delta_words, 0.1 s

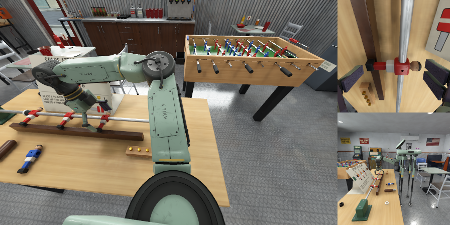R -318 423 341, 28 96 -4, 9 1 100, 120. Base. Camera 493, 0 74 68, 100 0 0

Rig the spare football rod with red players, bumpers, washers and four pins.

R left 5 up 37 away 9 tipaway 2 cw 1 tipleft 2 B500500500
